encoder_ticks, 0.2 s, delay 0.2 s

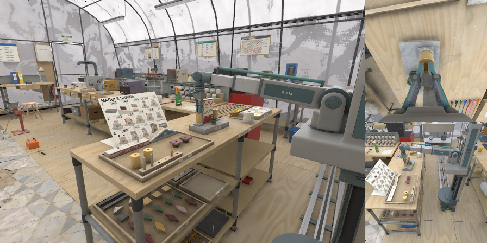R joints -2 97 130 131 0 -97 97, 766 29 1005, 0 0 -100, 100 -8 0, 9. Torso joints 661. Base. Camera -16 1086 1294, 64 -72 -27, -75 -66 0
2022,3146,130,131,2047,949,3149,9,661,0,0,2048

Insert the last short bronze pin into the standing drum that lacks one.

2021,3145,130,131,2047,951,3149,22,661,0,0,2048
